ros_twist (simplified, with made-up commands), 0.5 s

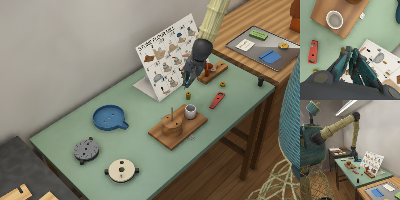R 667 -142 155, 28 -2 -96, 95 13 27, 7. Base. Camera 14 1030 1299, 44 -58 -69, -82 -58 -3

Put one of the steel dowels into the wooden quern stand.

twist: {linear: {x: 0.007, y: 0.224, z: -0.031}, angular: {x: -0.13, y: 0.35, z: 0.76}}
gripper: {position: 0.000}
cmd_vel: {linear: {x: 0.000, y: 0.000}, angular: {z: 0.000}}
